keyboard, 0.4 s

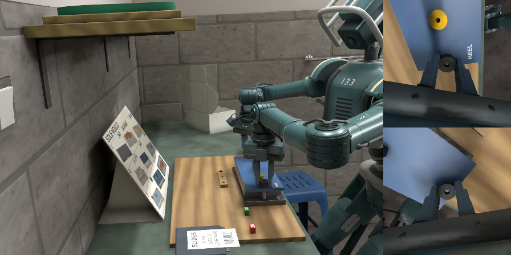R 190 457 1300, 0 100 0, -74 0 67, 26. L 195 457 1045, 0 100 0, 93 0 -37, 26. Base. Camera 547, -1 26 97, 100 5 0

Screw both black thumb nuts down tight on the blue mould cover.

R> e46 x4 L> e47 x4
